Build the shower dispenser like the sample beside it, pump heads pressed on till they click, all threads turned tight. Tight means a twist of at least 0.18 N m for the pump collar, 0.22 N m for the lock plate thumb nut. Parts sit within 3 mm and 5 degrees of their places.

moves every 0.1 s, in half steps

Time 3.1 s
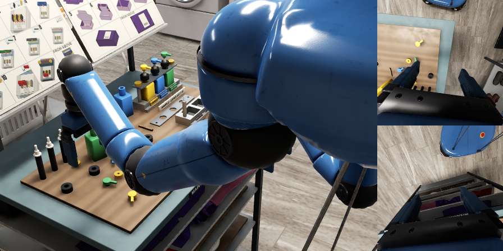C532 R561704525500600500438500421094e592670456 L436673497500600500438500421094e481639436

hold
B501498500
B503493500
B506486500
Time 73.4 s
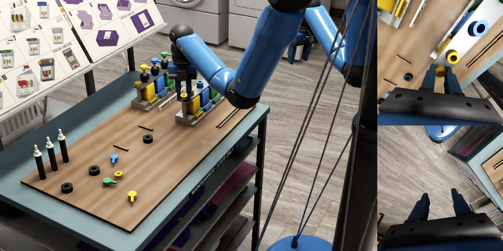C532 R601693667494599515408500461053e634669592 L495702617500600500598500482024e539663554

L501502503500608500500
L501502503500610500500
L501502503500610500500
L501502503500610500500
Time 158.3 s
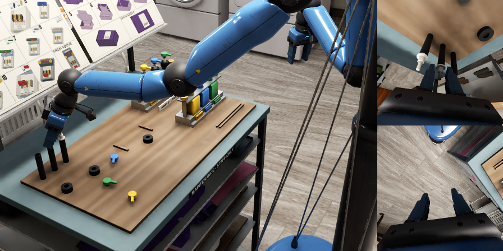C532 R601693667494599515408500461053e634669592 L392703555457590502495500400028e495642538

L500500500
hold
hold
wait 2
L500500500499500502496
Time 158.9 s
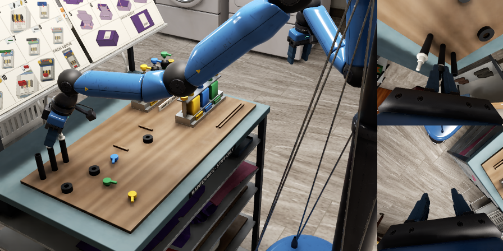C532 R601693667494599515408500461053e634669592 L392703555457590502495500400012e495642538

hold
hold
hold
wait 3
L500462500
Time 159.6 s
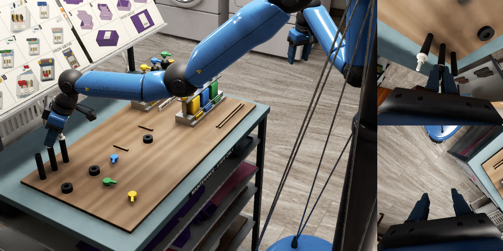C532 R601693667494599515408500461053e634669592 L392703555456590502495500400012e495642538

L500422500
L502392501
L511382506499502497500
L539398528499508497500
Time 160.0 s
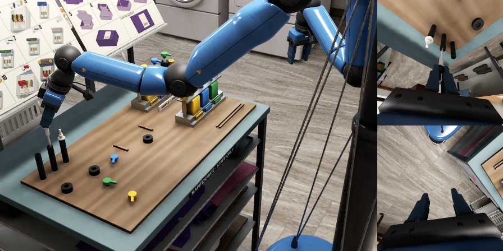C532 R601693667494599515408500461053e634669592 L392682556456590502495500400012e495642538

L569426551499516496500
L593458569497524495500
L603476577497528495500
L606486580499528496500
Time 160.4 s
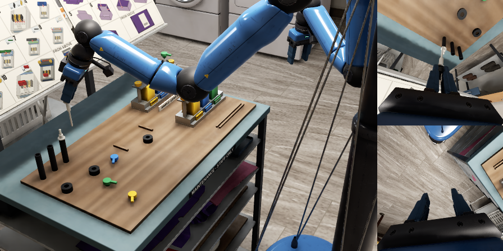C532 R601693667494599515408501461053e634669592 L411671569459591508479499402012e504650542

L608488581499528496500
L609490579499528496500
L609490579499528496500
L608490581501528496500
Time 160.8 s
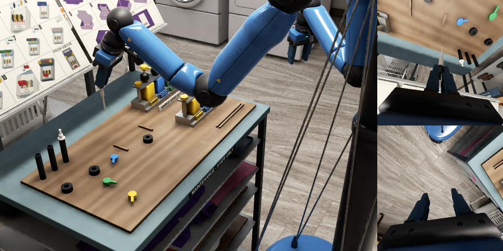C532 R601693667494599515408501461053e634669592 L434668586463592515459499409012e516656546

L608492581501528496500
L608494581501528498500
L608494581501528498500
L608494581503528499500
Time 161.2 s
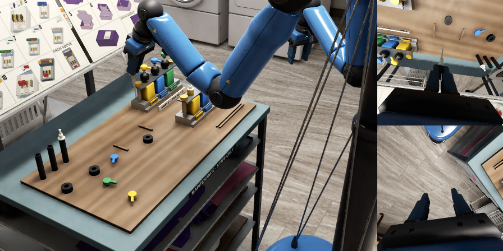C532 R601693667494599515408500461053e634669592 L457667603468592522442500419012e526660550

L608496581502530501500
L607496578502528501500
L608496581504528501500
L608498581504528501500
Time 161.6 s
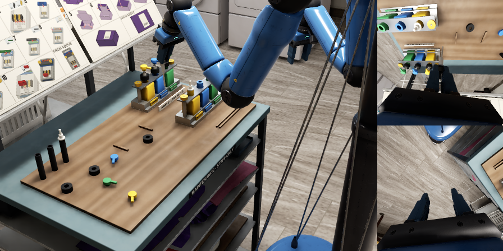C532 R601693667494599515408501461053e634669592 L481666620473591530426500433012e536662554

L606500580504528501500
L607506578504528501500
L600514574503526503500
L571526551503518503500
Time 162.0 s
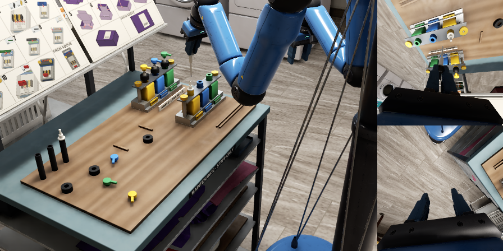C532 R601693667494599515408500461053e634669592 L504667637478590537414499449012e544662558

L539536528502510501500
L515528511503506499500
L503514503
hold
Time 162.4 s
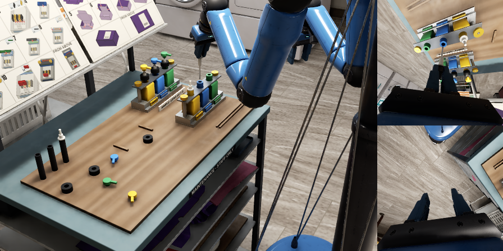C532 R601693667494599515408500461053e634669592 L509672641480590540411500454012e546664556

hold
hold
hold
hold
